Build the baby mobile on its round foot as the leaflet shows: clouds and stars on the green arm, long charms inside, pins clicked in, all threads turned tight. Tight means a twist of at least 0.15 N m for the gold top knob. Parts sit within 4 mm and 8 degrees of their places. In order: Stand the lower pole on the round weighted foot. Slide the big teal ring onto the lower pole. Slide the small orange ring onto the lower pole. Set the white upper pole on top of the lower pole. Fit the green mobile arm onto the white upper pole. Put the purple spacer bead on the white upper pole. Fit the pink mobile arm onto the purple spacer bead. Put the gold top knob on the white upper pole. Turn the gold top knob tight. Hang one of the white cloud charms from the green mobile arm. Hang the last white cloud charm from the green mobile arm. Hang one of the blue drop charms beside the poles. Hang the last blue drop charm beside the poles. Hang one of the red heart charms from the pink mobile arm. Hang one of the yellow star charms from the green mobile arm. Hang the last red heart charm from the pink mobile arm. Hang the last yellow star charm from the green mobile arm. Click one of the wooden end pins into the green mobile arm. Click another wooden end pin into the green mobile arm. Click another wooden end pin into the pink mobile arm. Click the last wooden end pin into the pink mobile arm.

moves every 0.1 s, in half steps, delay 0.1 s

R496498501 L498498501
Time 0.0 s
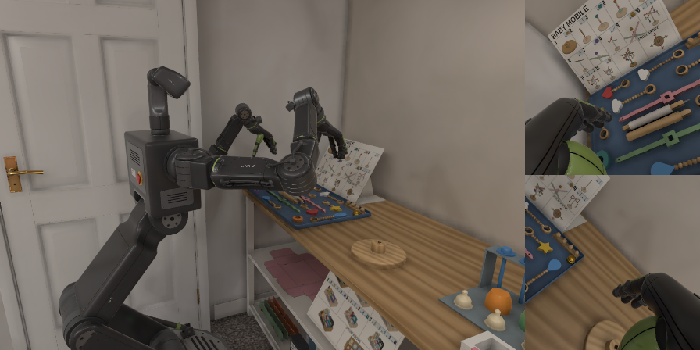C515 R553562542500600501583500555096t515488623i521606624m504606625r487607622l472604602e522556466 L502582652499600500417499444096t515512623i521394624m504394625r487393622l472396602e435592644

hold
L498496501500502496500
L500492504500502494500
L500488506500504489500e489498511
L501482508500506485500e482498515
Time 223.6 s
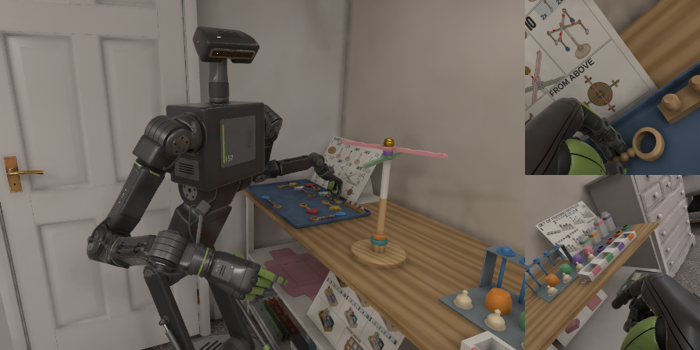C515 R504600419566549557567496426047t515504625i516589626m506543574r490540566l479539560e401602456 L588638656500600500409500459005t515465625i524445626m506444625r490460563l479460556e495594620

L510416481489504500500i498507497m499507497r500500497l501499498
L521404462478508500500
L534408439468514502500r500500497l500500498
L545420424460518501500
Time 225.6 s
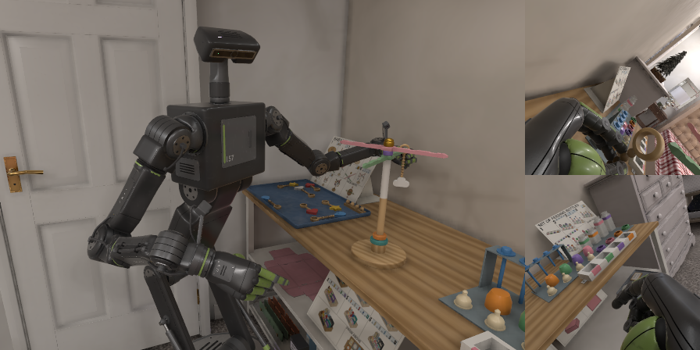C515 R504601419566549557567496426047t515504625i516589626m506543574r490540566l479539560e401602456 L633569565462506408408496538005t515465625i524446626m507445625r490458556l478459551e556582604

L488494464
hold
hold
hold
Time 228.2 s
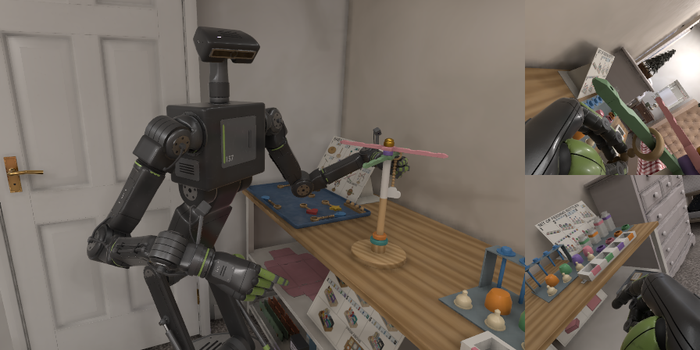C515 R504601419566549557567496426047t515504625i516589626m506543574r490540566l479539560e401602456 L612569535462500407408494538005t515465625i524446626m507445625r490458556l478459551e539601592

hold
hold
Lt502487496i499505498m499507497r500499500
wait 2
L499498503t501493498i499503499m500503498
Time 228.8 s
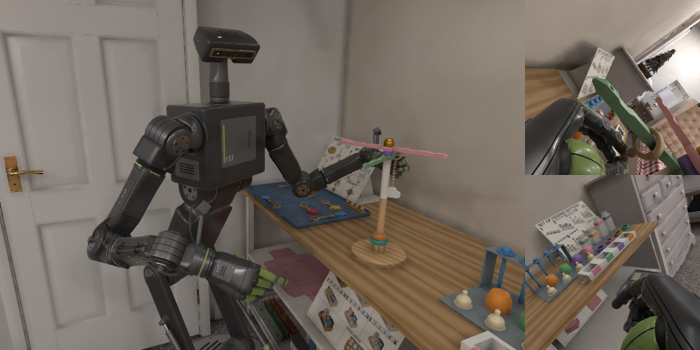C515 R504601419566549557567496426047t515504625i516589626m506543574r490540566l479539560e401602456 L612569536462500408408494538005t515465625i524446626m506445625r490457556l478459551e539601592

Lt499500500i499500500m501500500r500501500
Lt500502500i500498500m500498500
Lt500504500i500496500m500496500
Lt500509499i501488499m500489499r500501502l500501501
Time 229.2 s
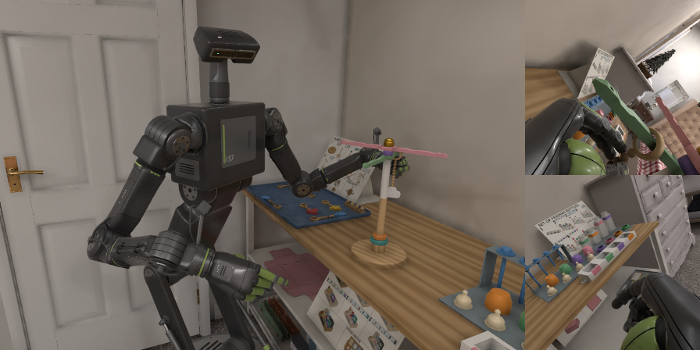C515 R504601419566549557567496426047t515504625i516589626m506543574r490540566l479539560e401602456 L612569536462500408408494538008t515467625i524444626m507444626r490458556l478459551e539601592

Lt500510500i500487500m500488500r500501504l501503503
Lt500506500l500502505
Lr500501506l500501503
Ll500500502
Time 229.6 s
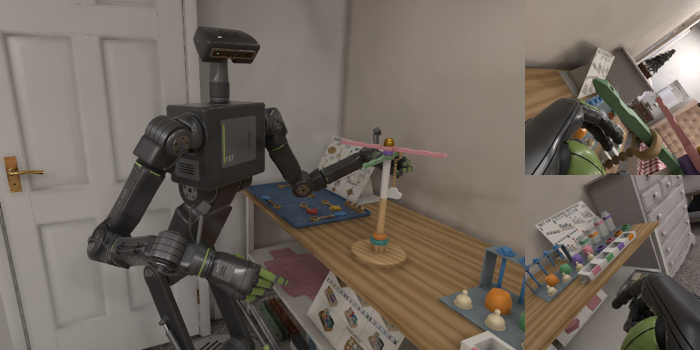C515 R504601419566549557567496426047t515504625i516589626m506543574r490540566l479539560e401602456 L612569536462500408408494538030t515476625i524431626m507431625r490459560l479461554e539601592

Lr500500504l501500502
Lt500499500r500500502
Lr500500502l500500502
Ll500500502
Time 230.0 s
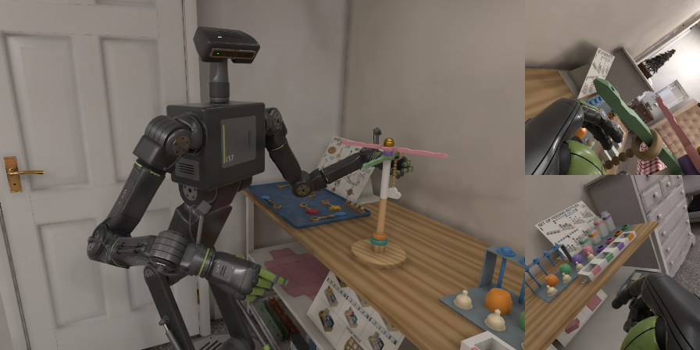C515 R504601419566549557567496426047t515504625i516589626m506543574r490540566l479539560e401602456 L612569536462500408408494538031t515476625i524430626m507431625r490460565l479461557e539601592

hold
Ll500500501
hold
Lt500496500i500504500m500504500
L508498520t501491498i499505499m500504499r500500499
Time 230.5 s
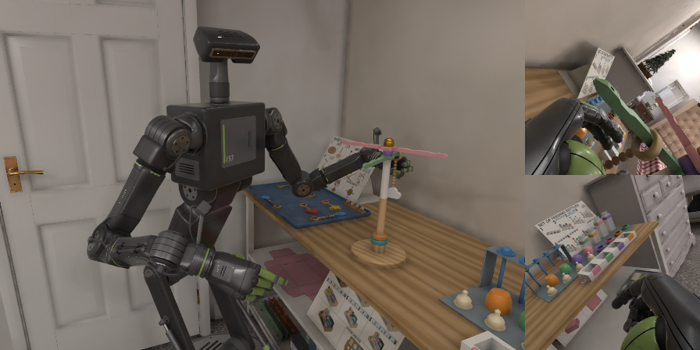C515 R504601419566549557567496426047t515504625i516589626m506543574r490540566l479539560e401602456 L612569536462500408408494538030t515476625i524430626m507431625r490460566l479461559e539601592

L520498546t500497500i500503500m500503500r499500500
L543500567i500501500
L565500578
L576500584
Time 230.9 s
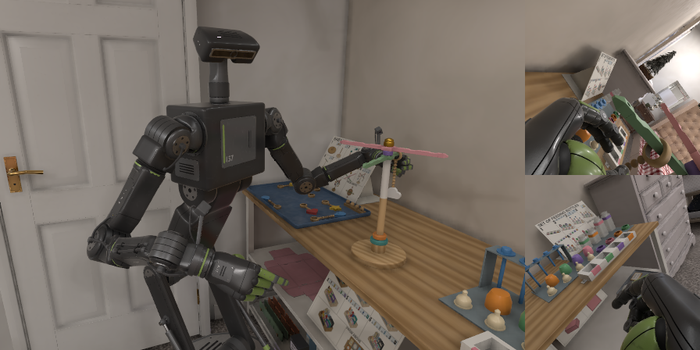C515 R504601419566549557567496426047t515504625i516589626m506543574r490540566l479539560e401602456 L617569544462500408408494538022t515471624i524434625m507434625r490460566l478461559e543598595

L573502587502500499500
L535510596514494499500
L487522604528490500500
L451530605536486499500r501500500
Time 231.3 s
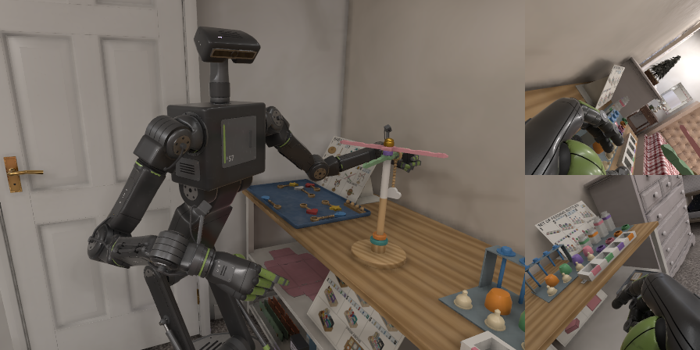C515 R504601419566549557567496426047t515504625i516589626m506543574r490540566l479539560e401602456 L631570564463504407407493537022t515472625i524435625m507434625r490460566l478461559e554585602

L434532601538486498500
L429534599540486499500
L430534596540488499500
L432534595540488499500
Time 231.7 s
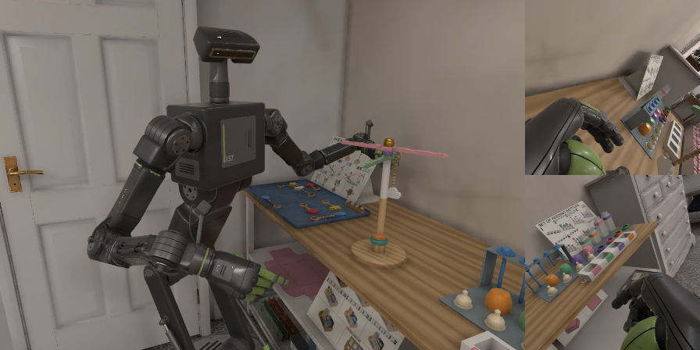C515 R504600419566549557567496426047t515504625i516589626m506543574r490540566l479539560e401602456 L619579587473530408404485523022t515472625i524435625m507434625r490460566l478461559e540585616

L432536595540488499500
L430538594540488497500
L430538594538486498500
L431538593539486500500
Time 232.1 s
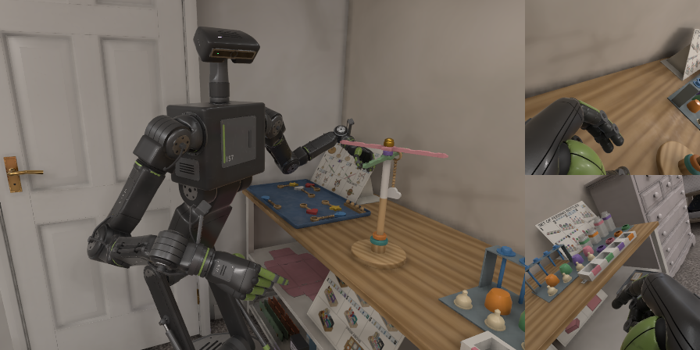C515 R504600419566549557567496426047t515504625i516589626m506543574r490540566l479539560e401602456 L605588608482556419402482509022t515472625i524435625m507434625r490460566l478461559e525585625

L431540593540488499500
L431540593540488499500
L433540593540486499500
L433540593540486499500
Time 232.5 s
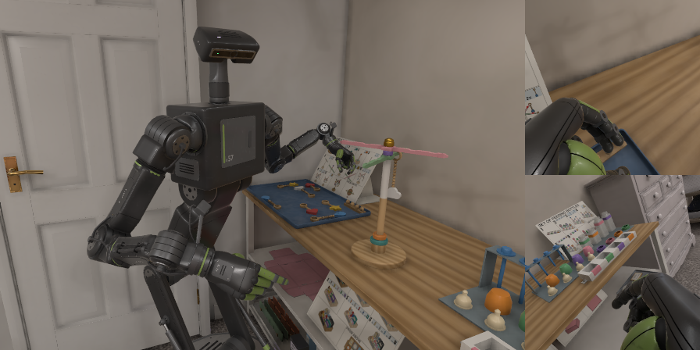C515 R504600419566549557567496426047t515504625i516589626m506543574r490540566l479539560e401602456 L591597630490578438402482493022t515472625i524435625m507434625r490460566l478461559e510586628

L433540593540486499500
L433542593540486499500
L434542590540488499500
L436542589540488499500
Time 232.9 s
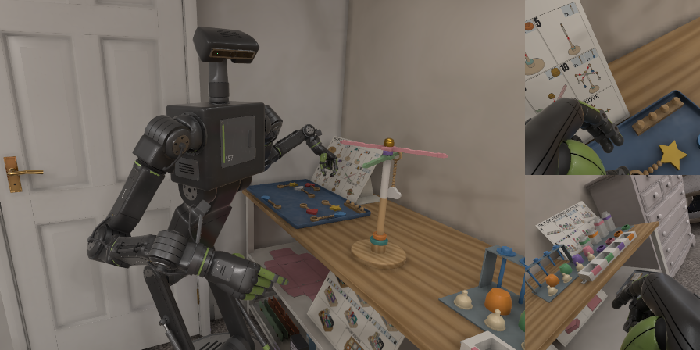C515 R504600419566549557567496426047t515504625i516589626m506543574r490540566l479539560e401602456 L576607652497593463403488478022t515472625i524435625m507434625r490460566l478461559e495586628

L436542589540486499500
L440548584537486501500
L449556574532490500500
L469562547522494500500
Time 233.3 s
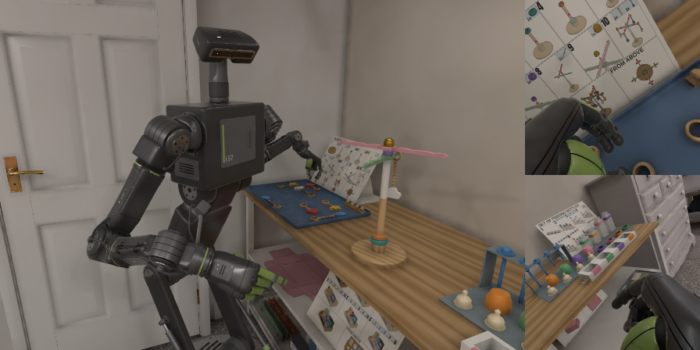C515 R504600419566549557567496426047t515504625i516589626m506543574r490540566l479539560e401602456 L562617673499600491406496466022t515472625i524435625m507434625r490460566l478461559e484587624

L488564518
L500542500504498499500
L502516495
hold
